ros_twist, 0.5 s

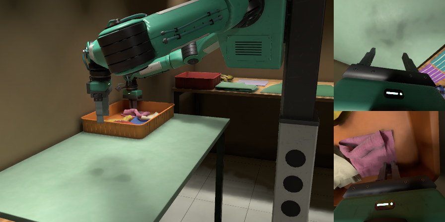R 736 -377 19, -5 0 -100, 96 -28 -5, 13. L 481 328 201, 0 0 -100, -35 94 0, 80. Base. Camera -94 1211 489, 36 -90 -26, -93 -37 -1

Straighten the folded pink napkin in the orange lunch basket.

right_twist: {linear: {x: 0.006, y: -0.001, z: 0.001}, angular: {x: 0.00, y: 0.01, z: 0.00}}
right_gripper: {position: 0.004}
left_twist: {linear: {x: 0.000, y: 0.000, z: 0.000}, angular: {x: 0.00, y: 0.00, z: 0.00}}
left_gripper: {position: 0.080}
cmd_vel: {linear: {x: 0.000, y: 0.000}, angular: {z: 0.000}}
